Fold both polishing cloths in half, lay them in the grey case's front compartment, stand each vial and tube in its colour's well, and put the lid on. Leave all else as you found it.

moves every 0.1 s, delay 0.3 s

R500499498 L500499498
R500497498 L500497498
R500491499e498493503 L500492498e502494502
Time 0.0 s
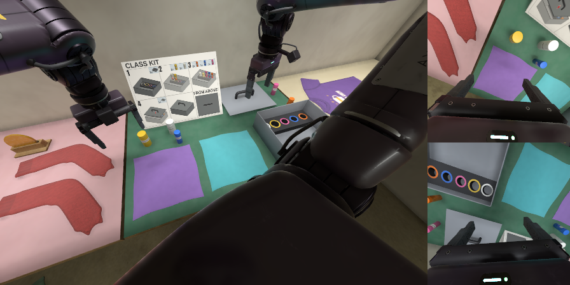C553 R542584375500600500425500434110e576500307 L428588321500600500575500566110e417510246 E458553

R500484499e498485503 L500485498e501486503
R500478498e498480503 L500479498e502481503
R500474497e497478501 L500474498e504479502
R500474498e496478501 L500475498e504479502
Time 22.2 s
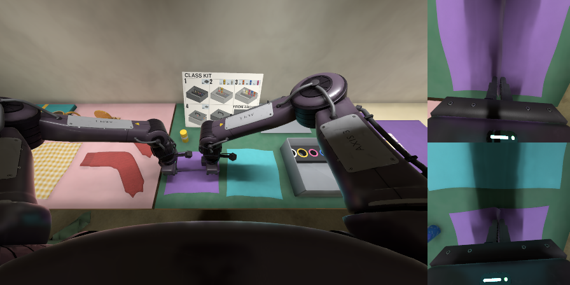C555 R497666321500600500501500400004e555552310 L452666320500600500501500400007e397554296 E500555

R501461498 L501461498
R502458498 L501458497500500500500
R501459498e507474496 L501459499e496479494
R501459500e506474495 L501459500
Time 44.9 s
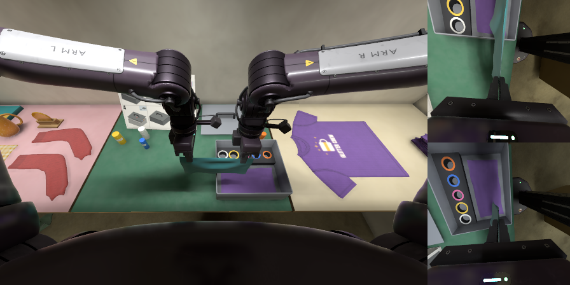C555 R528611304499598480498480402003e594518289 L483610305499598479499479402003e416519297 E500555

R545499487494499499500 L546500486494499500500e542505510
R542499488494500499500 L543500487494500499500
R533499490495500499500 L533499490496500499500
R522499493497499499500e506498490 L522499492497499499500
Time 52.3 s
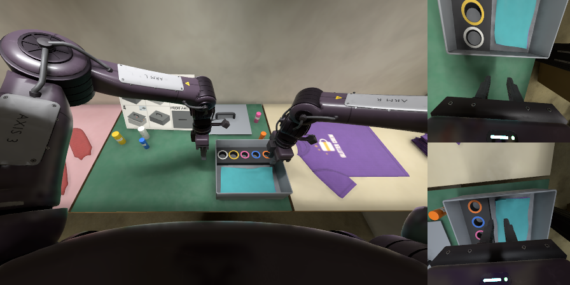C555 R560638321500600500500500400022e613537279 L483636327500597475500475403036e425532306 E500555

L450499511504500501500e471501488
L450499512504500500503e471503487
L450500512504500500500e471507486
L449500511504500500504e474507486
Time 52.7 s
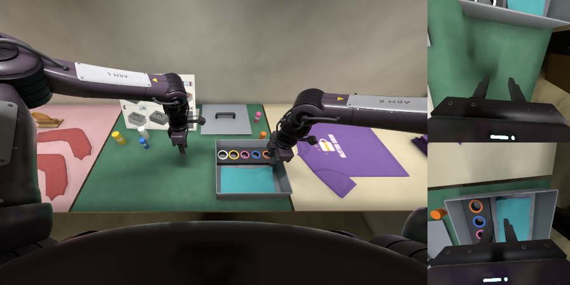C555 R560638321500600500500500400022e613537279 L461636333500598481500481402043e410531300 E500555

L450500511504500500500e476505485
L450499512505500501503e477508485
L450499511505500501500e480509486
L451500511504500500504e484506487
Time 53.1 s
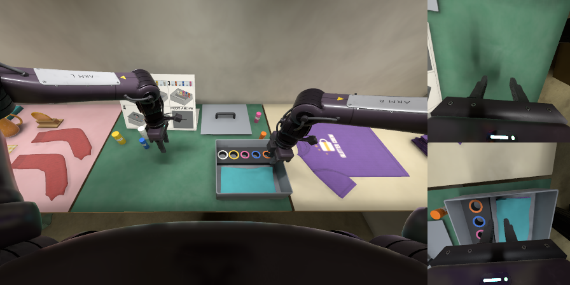C555 R560638321500600500500500400022e613537279 L438637338501599487500487401050e397533292 E500555

L451499512504500500500e486507488
L451500512505500501503e487510489
L454503510504500501500
L458506509504500500500e494512496
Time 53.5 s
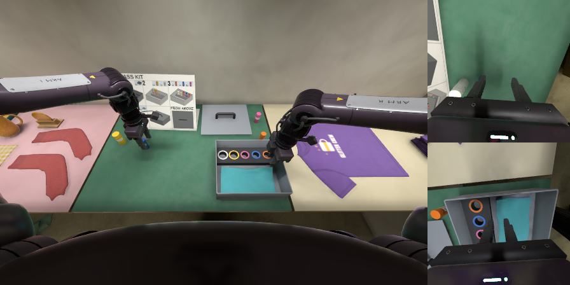C555 R560638321500600500500500400022e613537279 L416637344501600493500493400057e388537285 E500555

L471511506e496513498
L485513503
L495508501501500501500
hold
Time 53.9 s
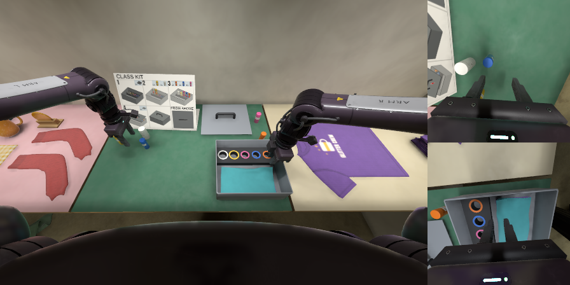C555 R560638321500600500500500400022e613537279 L397639349500600499500499400060e384542282 E500555

hold
hold
hold
hold
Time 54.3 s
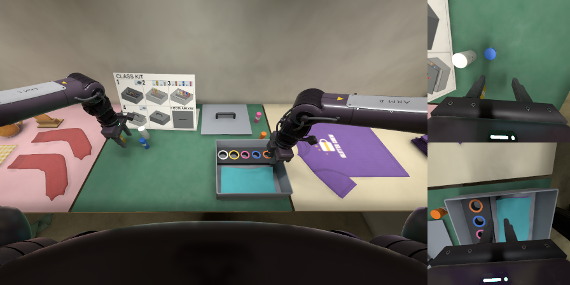C555 R560638321500600500500500400022e613537279 L394642350500600500500500400060e384542282 E500555

R501500500 L502499499
R502500500 L503499499
hold
L501499499
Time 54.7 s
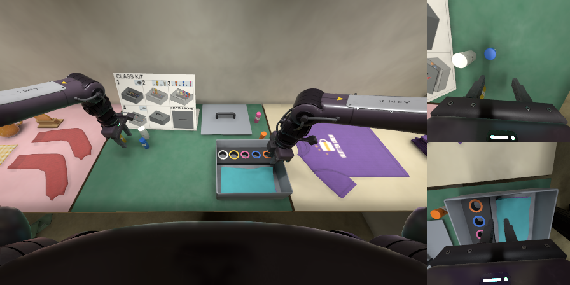C555 R560638321500600500500500400022e613537279 L394642350500600500500500400060e384542282 E500555

hold
hold
B503499500
B511497500
B522493500
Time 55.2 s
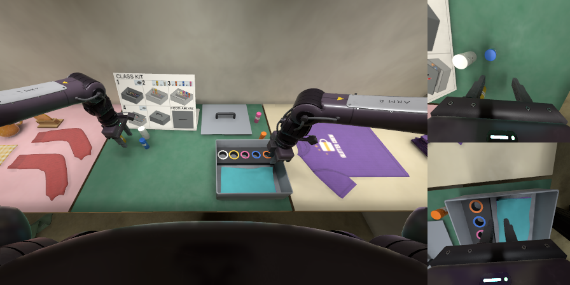C555 R561638321500600500500500400022e613537279 L395642350500600500500500400060e385542282 E500555

B531490500
B536489501
B537489501
B532490500
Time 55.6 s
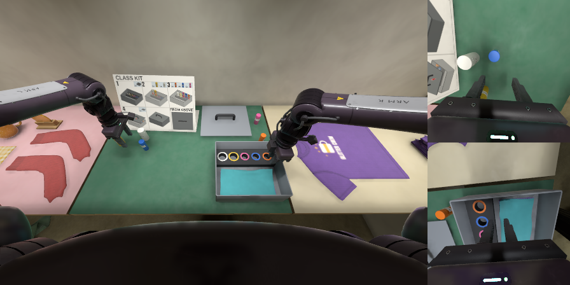C555 R561637323500600501500501400022e615538284 L395642351500600500500500400060e386543287 E500555

B523493500
B511497500
hold
hold
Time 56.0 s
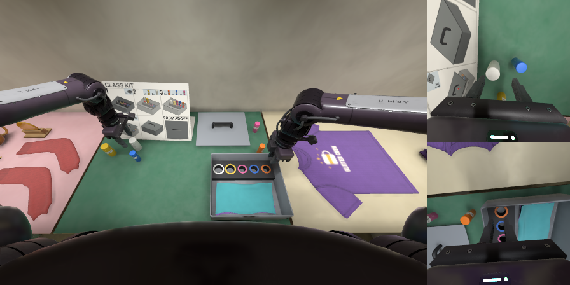C555 R560638320500600500500500400022e613537278 L395642349500600499500499400060e384542281 E500555

hold
hold
hold
hold
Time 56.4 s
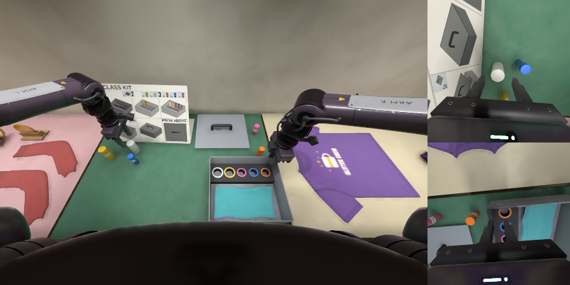C555 R561637321500600501500501400022e614537280 L395642350500600500500500400060e384542282 E500555

hold
hold
hold
L501500499
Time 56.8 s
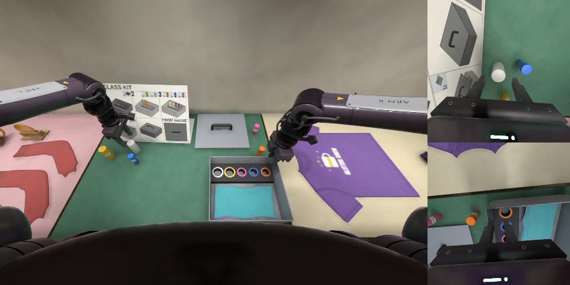C555 R561638321500600500500500400022e613537279 L395642350500600500500500400060e384542282 E500555

L501506499
L501512499e501511503
L501517498e502514504
L500520498e505513507
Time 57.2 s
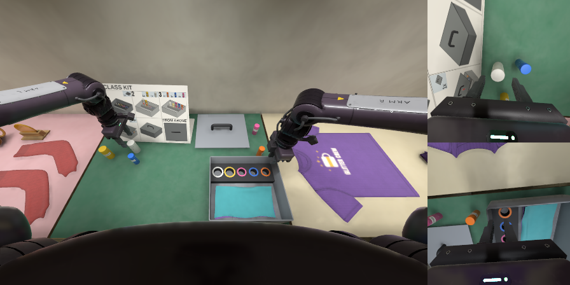C555 R561638321500600500500500400022e613537279 L395643350500600500500500400060e385543283 E500555

L501517499
L501514498500500500460
L501509499501500500460
L501504499501500500460
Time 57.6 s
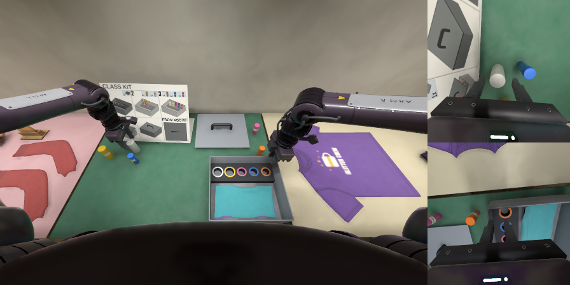C555 R561637321500600500500500400022e613537279 L395650350500600500500500400060e385548284 E500555

hold
hold
L500499499500500500460
L500500498500500500464
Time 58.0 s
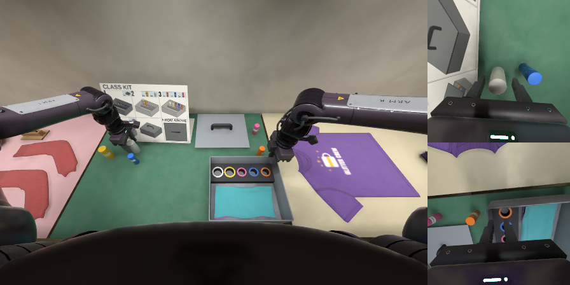C555 R561638321500600500500500400022e613537279 L395654350500600500500500400058e385549284 E500555

hold
hold
hold
hold
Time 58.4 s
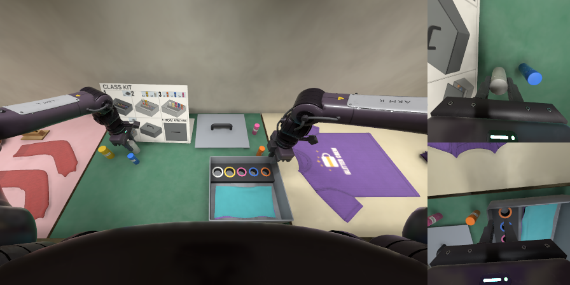C555 R561638321500600500500500400022e613537279 L395654350500600500500500400035e385549284 E500555

hold
L500491499
L501481499
L507469498
L514461495
L524461491
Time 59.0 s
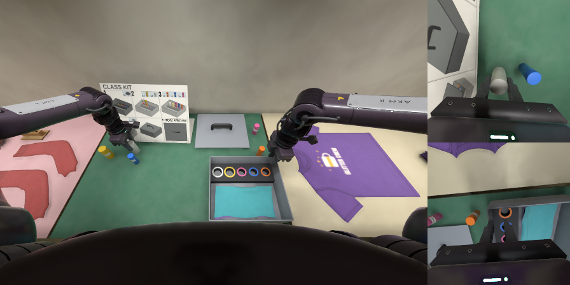C555 R561638321500600500500500400022e613537279 L395652350500600500500500400035e385548283 E500555

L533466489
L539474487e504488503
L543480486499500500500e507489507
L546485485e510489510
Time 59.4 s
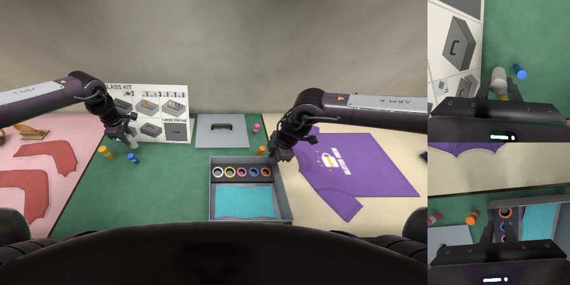C555 R561637321500600500500500400022e614537279 L403636347500600501500501400035e382542279 E500555

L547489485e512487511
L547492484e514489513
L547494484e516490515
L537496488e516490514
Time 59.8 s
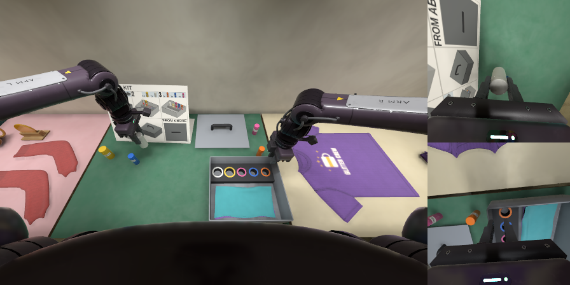C555 R561638321500600500500500400022e613537279 L422628341499600500500500400035e386537282 E500555

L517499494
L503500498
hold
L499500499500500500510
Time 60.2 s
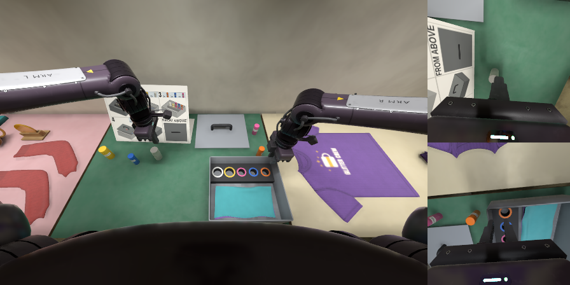C555 R560638321500600500500500400022e613538279 L439626336499600500500500400000e390533286 E500555

L497503499
L494507501500500500530
L488514503
L481520505500500500540
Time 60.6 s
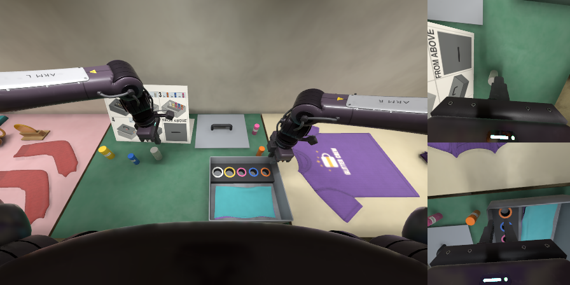C555 R561638321500600500500500400022e613537279 L440627336499600500500500400000e391533286 E500555

L479523506501500499529
L479523505501500499524
L482519504
L488513503
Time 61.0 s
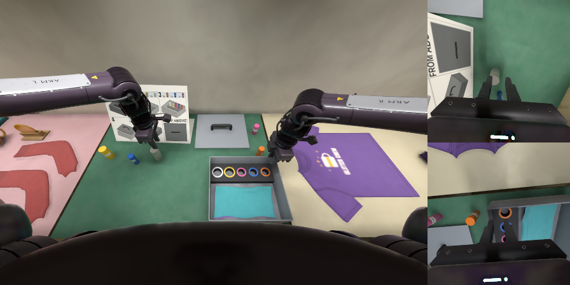C555 R560638321500600500500500400022e613538279 L433634338500600500500500400043e388537286 E500555

L494507501
hold
L500499499
hold
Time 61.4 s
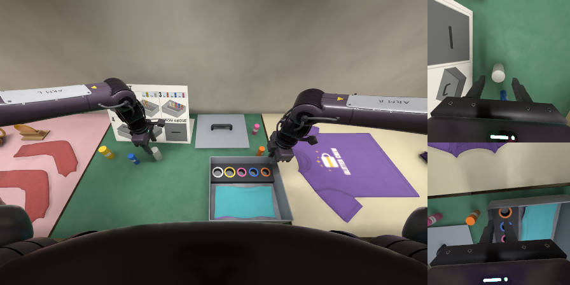C555 R561638321500600500500500400022e613537279 L427642340500600500500500400060e388541285 E500555

hold
L500504499
L500510498
L500516498
L500519498500501500500e507506508
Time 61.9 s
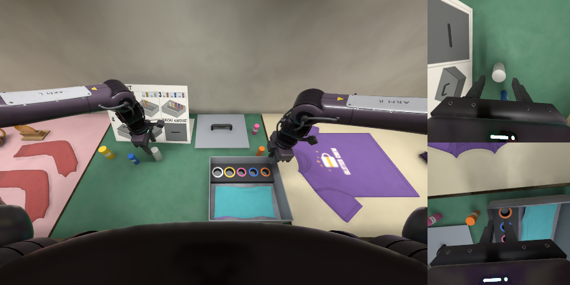C555 R561638321500600500500500400022e613537279 L426642340500600500500500400060e387541285 E500555

L501519498
L501515499500500500460
L500510499500500500460
L500506499500500500460
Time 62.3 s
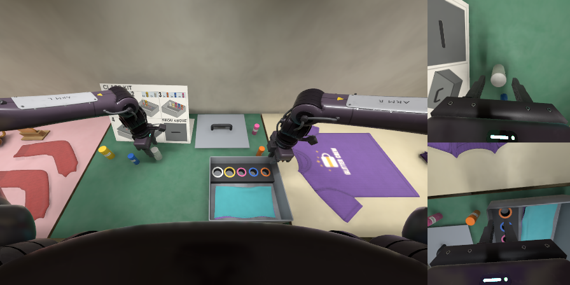C555 R561638321500600500500500400022e613537279 L427650340500600500499500400060e389543287 E500555

hold
L500500499
L500499499500500500460
L500499498500500500490
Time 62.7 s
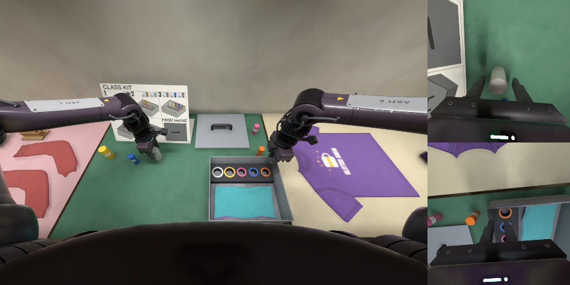C555 R561638321500600500500500400022e613537279 L427654340500600500499500400055e390545288 E500555

L500499499500500500490
L500499499500500500490
hold
hold
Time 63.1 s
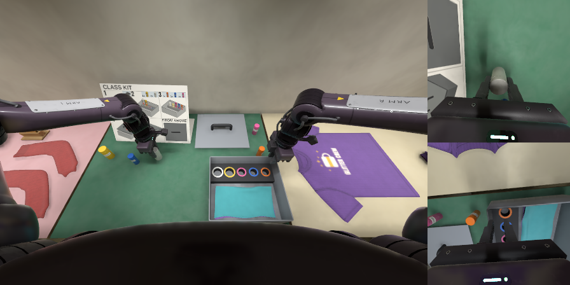C555 R561638321500600500500500400022e613537279 L426655340500600499499499400035e390545288 E500555

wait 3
L500491499
L501481499
L506469497
L513462494
L523462492e504483501
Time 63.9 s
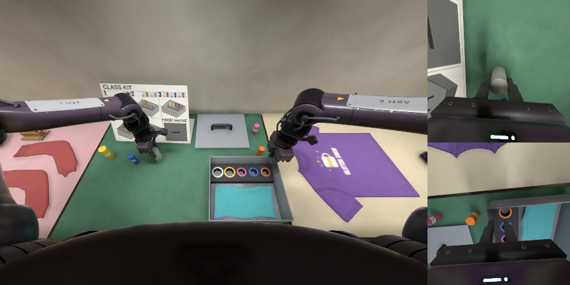C555 R561638321500600500500500400022e613537279 L427652340500600500499500400035e389544287 E500555

L532467489500500500500e510483506
L540474487
L543480486
L545485486
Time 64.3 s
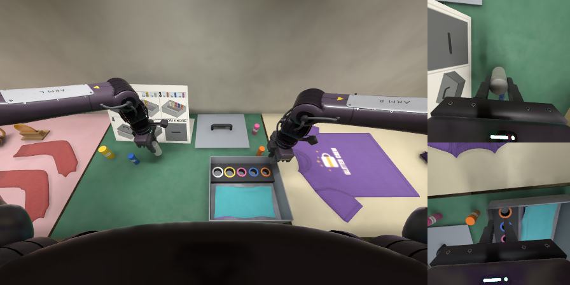C555 R561638321500600500500500400022e613538280 L434637338500600500499500400035e390537287 E500555

L546489485
L547492484
L547494484e532489518
L546496484e537485517
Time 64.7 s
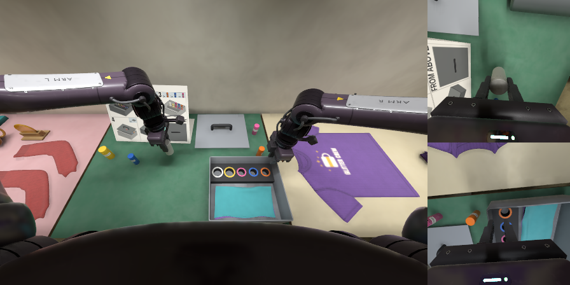C555 R560638321500600500500500400022e613537279 L454629332500600500499500400035e398534293 E500555

L546497484e537492516
L547499484e537500516
L546499485e538503515
L543499485e538503512
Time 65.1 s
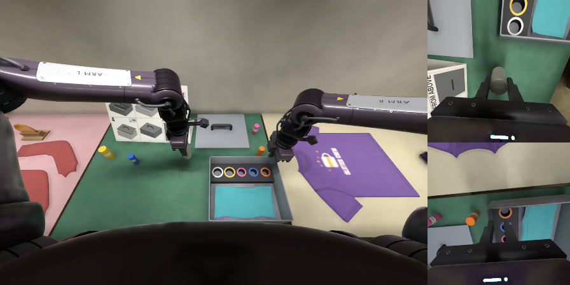C555 R560638321500600500500500400022e613538279 L474626325500600500499500400035e413529300 E500555

L540499486e536503509
L531500489
L520499493
L509499496
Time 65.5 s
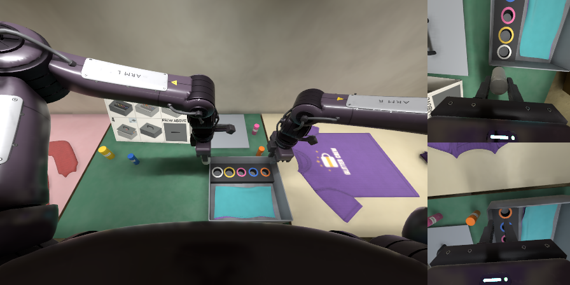C555 R560638321500600500500500400022e613537279 L495626318500600500499500400035e429530306 E500555

hold
hold
hold
hold
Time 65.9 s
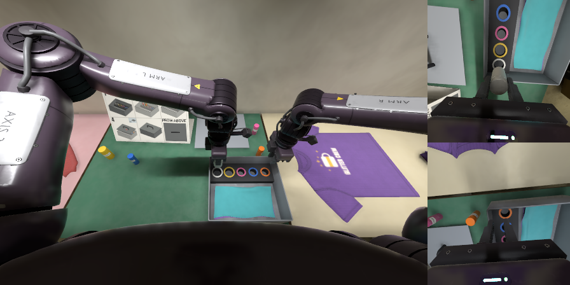C555 R560638321500600500500500400022e612537280 L503626316500600500499500400035e434531307 E500555

hold
hold
L497499499
hold
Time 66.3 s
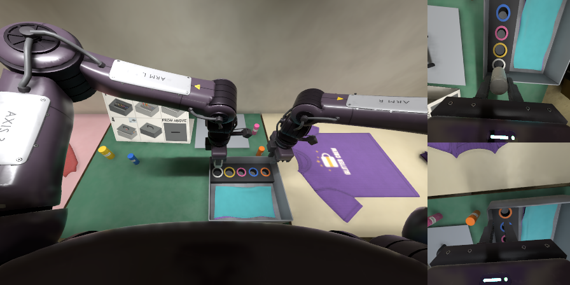C555 R560638321500600500500500400022e613537279 L503626316500600500499500400035e434531307 E500555

hold
hold
hold
L499508499
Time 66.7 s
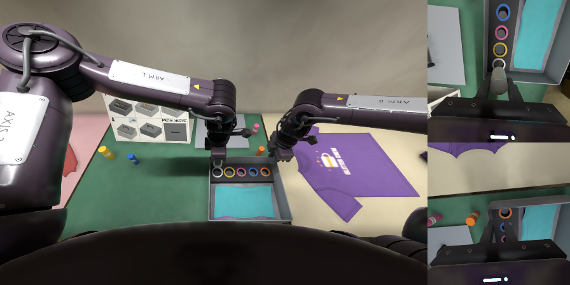C555 R560638321500600500500500400022e613537279 L502626316500600500499500400035e434531307 E500555

L499519498
L500529498
L500535499501499500500
L499532499e507518504
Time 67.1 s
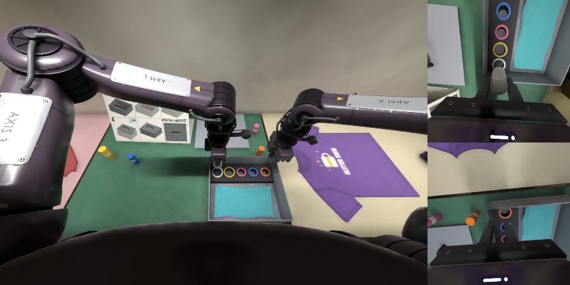C555 R560638321500600500500500400022e613537280 L502631316500600500499500400035e434533308 E500555

L499525499e507511502
L499520499e504512502
L499517499e502513502
L498515499e505508501
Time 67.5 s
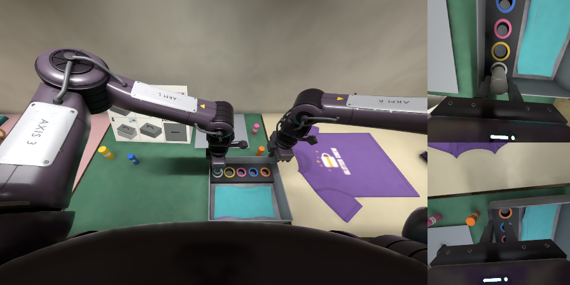C555 R560638321500600500500500400022e613537279 L502645316500600500500500400035e437541309 E500555

L499514499500500500510e504508501
L500509499
L499504499
hold
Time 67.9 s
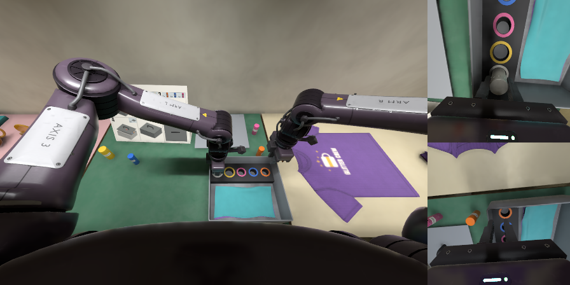C555 R560638321500600500500500400022e613537279 L502652316500600500500500400035e439545310 E500555

hold
hold
hold
hold
R498499506500500500505 L499490499
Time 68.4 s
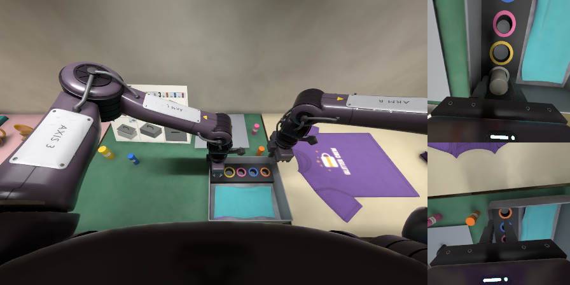C555 R560638321500600500500500400022e613537279 L502654316500600500500500400045e439546310 E500555

R497499514500500500517 L498480499
R495500524 L494469500
R494502532500500500528 L487463501
R494504535 L471473504e472480493
R494507532500500500520 L456487507500500500503e463488491
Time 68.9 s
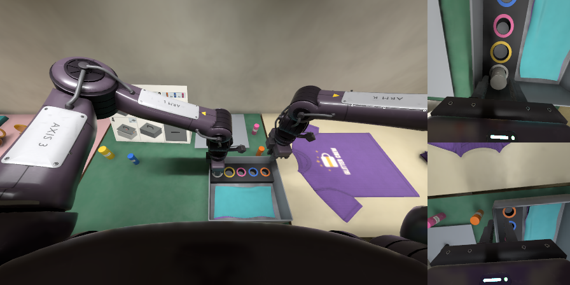C555 R559638328500600500500500400022e609537283 L501645316500600500500500400045e436542309 E500555

R495510522 L450496508e458494489
R497511510 L448499508500500500504e459495486
R499507502 L449500507e459496483
L450499507500500500503e462498481
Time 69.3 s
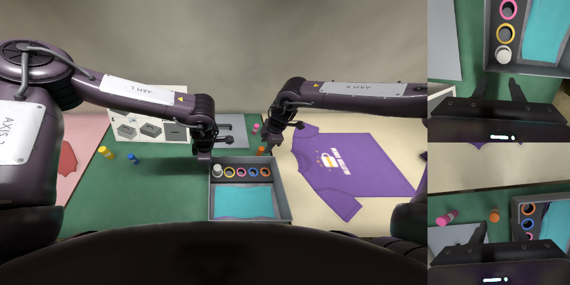C555 R557642341500600499500499400052e601539291 L485638319500600501500501400045e420535305 E500555

L449499508e466499480
L449499509
L449500508
L449500508500500500503
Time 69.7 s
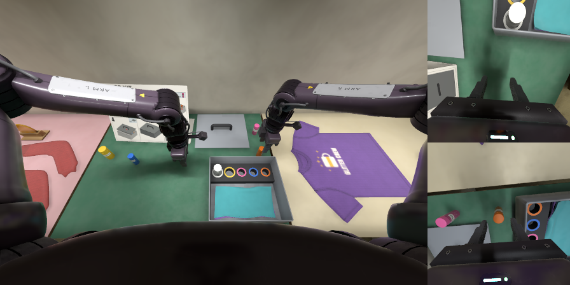C555 R557644342500600500500500400052e601540292 L462638323500600501500501400050e402534296 E500555

L449500509e475509478
L450499508500500501500e478510479
L450499507e482506480
L450499508
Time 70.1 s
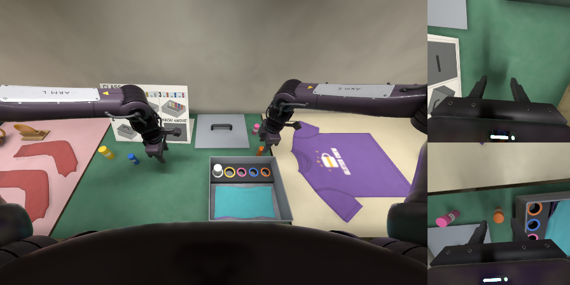C555 R557644343500600500500500400052e601540292 L440638328501600500500500400053e388536285 E500555

L450499509
L450500508500500500503e489510486
L450499508
L449499508500500501505
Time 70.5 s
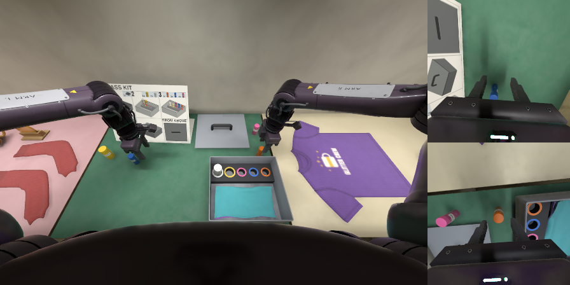C555 R558644343500600500500500400052e601540292 L417638332500600500500500400053e380538275 E500555

L450499509
L451499508500500501506
L451499508
L451499508
